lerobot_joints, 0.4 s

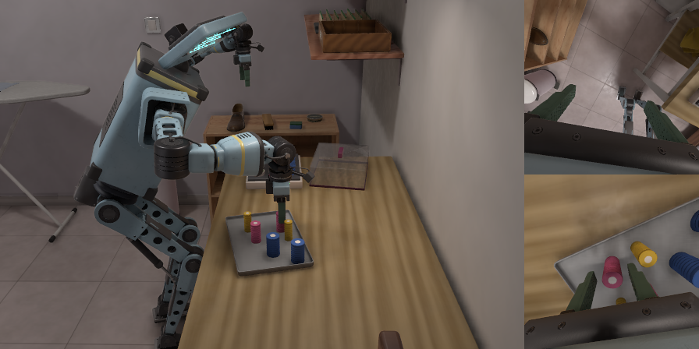R joints 108 98 -82 110 90 -84 26, 368 -549 60, 0 0 -100, -23 -97 0, 50. L joints 137 66 -79 113 -74 110 -130, 437 345 245, 1 0 -100, 0 -100 0, 110. Torso joints 340. Base. Camera 37 -1865 828, 19 89 -42, 98 -22 -3
{"right_j1.pos": 107.8, "right_j2.pos": 97.5, "right_j3.pos": -81.8, "right_j4.pos": 109.9, "right_j5.pos": 89.8, "right_j6.pos": -84.1, "right_j7.pos": 25.7, "right_grip.pos": 46, "left_j1.pos": 136.9, "left_j2.pos": 66.5, "left_j3.pos": -79.2, "left_j4.pos": 112.8, "left_j5.pos": -74.2, "left_j6.pos": 109.6, "left_j7.pos": -130.3, "left_grip.pos": 100, "t1.pos": 340.0, "forward.pos": 0.0, "left.pos": 0.0, "turn_left.pos": 0.0}

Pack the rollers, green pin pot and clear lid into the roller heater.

{"right_j1.pos": 107.3, "right_j2.pos": 97.4, "right_j3.pos": -82.2, "right_j4.pos": 109.8, "right_j5.pos": 89.5, "right_j6.pos": -83.1, "right_j7.pos": 25.7, "right_grip.pos": 46, "left_j1.pos": 136.9, "left_j2.pos": 66.5, "left_j3.pos": -79.2, "left_j4.pos": 112.8, "left_j5.pos": -74.2, "left_j6.pos": 109.6, "left_j7.pos": -130.3, "left_grip.pos": 100, "t1.pos": 340.0, "forward.pos": -0.2, "left.pos": -0.2, "turn_left.pos": 0.0}
